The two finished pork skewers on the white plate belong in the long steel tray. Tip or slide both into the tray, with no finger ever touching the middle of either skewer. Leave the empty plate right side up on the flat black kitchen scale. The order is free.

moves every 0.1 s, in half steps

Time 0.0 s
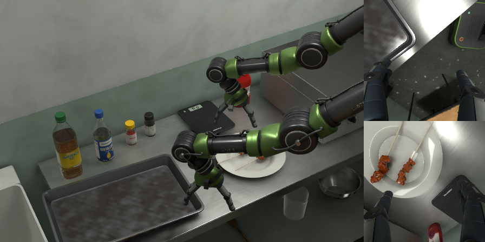C537 R543805651500600500404500527126t500425646i512574647m488574647e605719634 L514805544500600500596500473126t500575645i512426647m488426647e575719527

R503498499 L503498499t500499500i500501500m500501500
R502498501501500503500 L507502504503502502500t500491500i500509500m500509500
R497496505502500508500 L508508513507504504500t500488500i500512500m500512500
R490494512505502518500 L519520526515510510500t500489500i500511500m500511500
R482490520509504527500 L529530543523518515500t500489500i500511500m500511500
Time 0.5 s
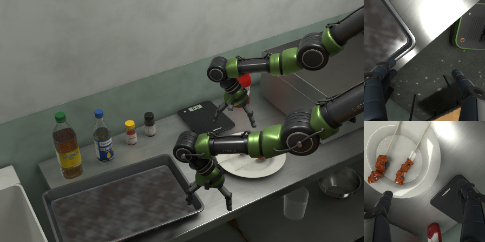C537 R542805652497600501404496527126t500425646i512574647m488574647e607721634 L514807546498600503596503471110t500564646i512437647m488437647e577721527

R481484526510504535500 L539536554530524520500t500489500i500511500m500511500
R481476526513504539500 L546534561534526522500t500489500i500511500m500511500
R485468526513504542500 L551528561535526523500t500489500i500511500m500511500
R488460526513504542500 L555520559535528523500t500489500i500511500m500511500
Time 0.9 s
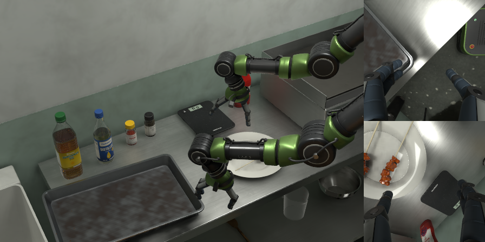C537 R538802656477597507407476528126t500425646i512574647m488574647e617729632 L520812556489597521590519461085t500552646i512450647m488450647e590731525

R495452526513504542500 L558512557534528525500t500489500i500511500m500511500
R499442523513504542500 L562504555532530523500t500489500i500512500m500512500
R507434522513506542500 L569496552532530523500t500489500i500512500m500512500
R514426519514506540500 L571488548531530525500t500488500i500512500m500512500
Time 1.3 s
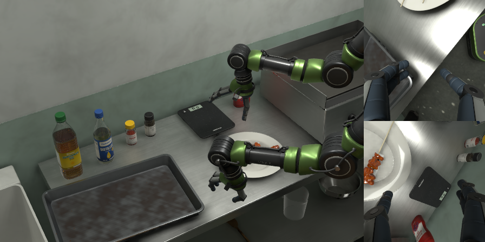C537 R537794660455588515416453528126t500425646i512574647m488574647e629736629 L529814566482590540579538452059t500539646i512463647m488463647e606739522

R521418516514506540500 L576480545533530526500t500488500i500512500m500512500
R526410512516504541500 L578472541532530528500t500487500i500513500m500513500
R531402511516504541500 L583462537532530528500t500497499i500502499m500502499
R538396508516504541500 L585456534530530527500t500489497i500509498m500509498
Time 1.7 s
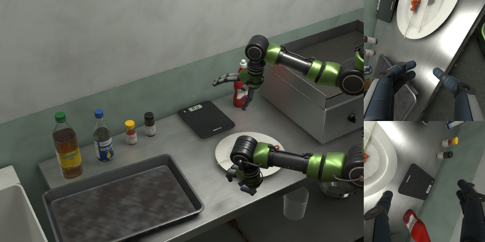C537 R540780663437575523430433525126t500425646i512574647m488574647e642742626 L541810573477578558564557448033t500525646i512476647m488476647e622744517

R544392505516504541500 L590448530530530527500t500495500i500505500m500505500
R550388504515504539500 L591440525529530528500t500490497i500508498m500508498
R553386499515504539500 L595432523529530528500t500481492i500516495m500516495
R557386497515504536500 L597424520528530530500t500497499i500503499m500503499
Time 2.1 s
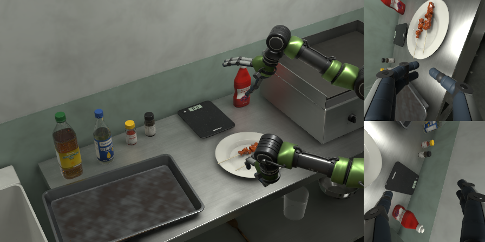C537 R547762664423557530447418521126t500425646i512574647m488574647e656745621 L556801579477564574545574450014t500515642i512484645m488484645e639746510

R559388493513504535500 L598418514528530530500t500490497i500508498m500508498
R560388491514504533500 L601410510528530530500t500511505i500493503m500493503
R561390490513504532500 L600404508525528531500t500509504
R563392488514504530500 L598400504525528531500i500493503m500493503
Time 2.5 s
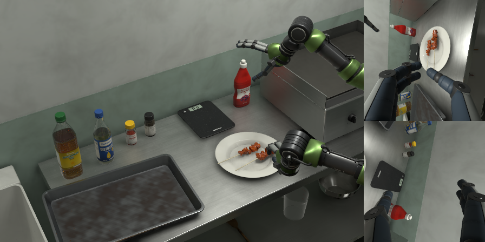C537 R556743663415539535464408515126t500425646i512574647m488574647e667746617 L571787581481549585523587456014t500516644i512484645m488484645e655744502

R557406489511504526500 L585410501523524527500
R545426489509502520500 L568428499517520521500
R530452494506502513500 L544452498513512513500
hold
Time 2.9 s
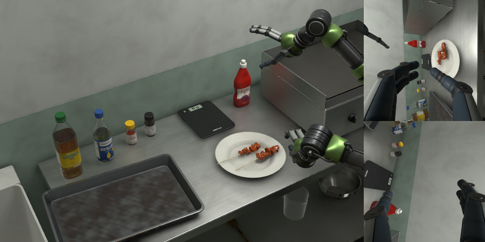C537 R564730662412527538475404511126t500425646i512574647m488574647e674746614 L583774581485537592507593463022t500520645i512481647m488481647e665741495

R506490499
hold
hold
hold
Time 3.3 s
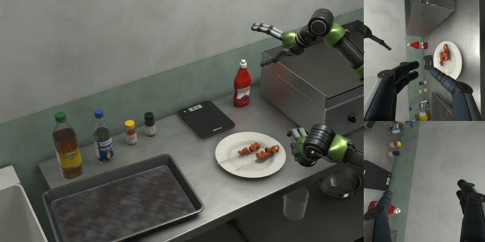C537 R564729662411525539477403510126t500425646i512574647m488574647e675746613 L584773581486536592506593465022t500520645i512481647m488481647e667741495

hold
hold
R504498498 L503498499
R504498498 L503498499
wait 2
L503500499
R503506499e500506500 L503506499e501506498
R503516499e500518500 L503518499e501518498
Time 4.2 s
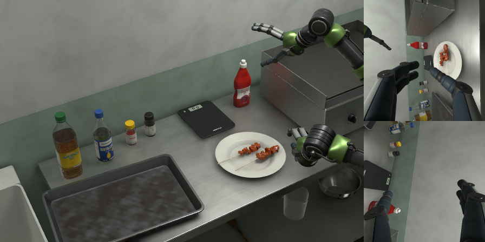C537 R564729661411525539477403510126t500425646i512574647m488574647e675746613 L585773581486536592506593465022t500520645i512481647m488481647e667741494

R503532499e500532500 L503532499e501532498
R503544499e500544500 L503546499e500544500
R503558499e504552498 L501558498e500552500
R503566499e507556497 L501566498e500556500
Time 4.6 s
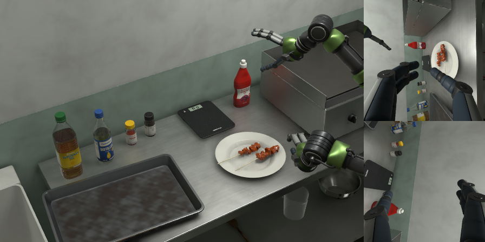C537 R564736661411525539477403510126t500425646i512574647m488574647e676752613 L585779581486536592506593465022t500520645i512481647m488481647e667747494

R503564499e504558498 L501564498e500558500
R501560498e500558500 L503560499e500558500
R501556498e499558502 L503556499e500558500
R501556498e499558502 L503556499e500558500
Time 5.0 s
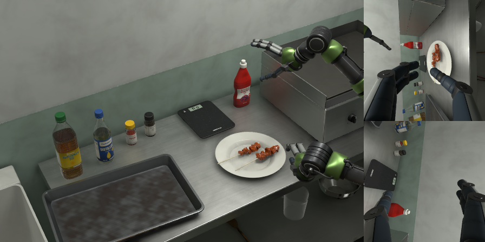C537 R564746661411526539477403510126t500425646i512574647m488574647e676761613 L585789581486536592506593465022t500520645i512481647m488481647e667756494

R503556499e500558500 L501556498e500558500
R503558499e500558500 L501558498e500558500
R503556499e500558500 L500558500e500558500
R501556498e499558502 L500556500e498558499
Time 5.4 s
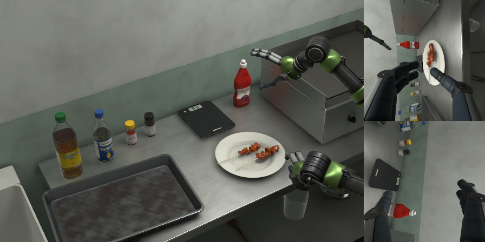C537 R564755661411525539477403510126t500425646i512574647m488574647e676770613 L585799581486536592506593465022t500520645i512481647m488481647e667765494

R501558498e500558500 L502558501e498558499
R500558500e500558500 L503558499e500558500
R502556501e500558500 L503556499e500558500
R503554499e497558501 L501556498e500558500
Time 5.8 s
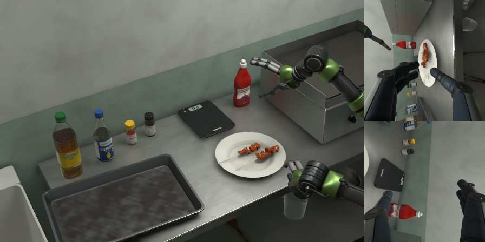C537 R564765661411525539477403510126t500425646i512574647m488574647e676780613 L585808581486536592506593465022t500520645i512481647m488481647e667775494

R503554499e497558501 L501556498e500558500
R501552498e496558502 L501552498e500558500
R501542498e491556503 L501542498e500556500
R501528498e492542505 L500528500e498542499
